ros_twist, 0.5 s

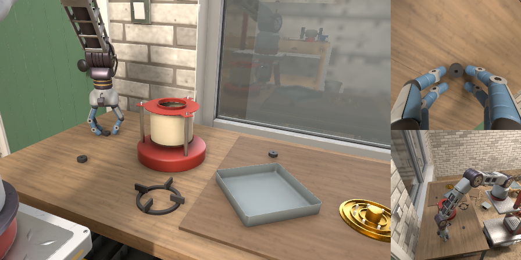R 835 278 17, 0 1 -100, -55 84 0, 35, tips 18 -26 147, 18 26 147, -18 24 147, -18 -24 146. Camera 119 -330 402, 86 33 -39, 38 -93 4

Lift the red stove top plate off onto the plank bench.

twist: {linear: {x: -0.005, y: -0.032, z: 0.128}, angular: {x: 0.00, y: -0.01, z: -0.10}}
gripper: {position: 0.048}
thumb: {thumb_x: 0.000, thumb_y: -0.015, thumb_z: 0.000}
index: {index_x: 0.000, index_y: 0.015, index_z: 0.000}
middle: {middle_x: 0.000, middle_y: 0.019, middle_z: 0.000}
ring: {ring_x: 0.000, ring_y: -0.018, ring_z: 0.000}
